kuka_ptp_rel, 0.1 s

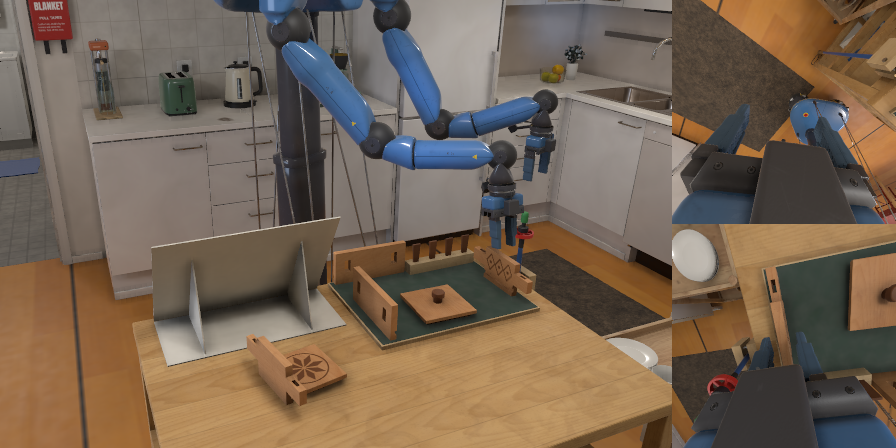R joints -24 35 59 -10 -87 48, 618 -27 140, 19 -8 -98, -40 -92 0, 34. L joints 28 20 92 1 -113 -28, 482 413 188, 0 0 -100, 0 -100 0, 94. Torso joints 835. Base. Camera 1283 -1390 809, -62 68 -39, 74 68 1

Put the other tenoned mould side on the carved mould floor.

R: PTP_REL {A1 -0.13, A2 0.23, A3 -0.86, A4 -0.03, A5 0.59, A6 0.23}
L: PTP_REL {A1 0.01, A2 0.02, A3 -0.06, A4 0.00, A5 0.03, A6 -0.01}
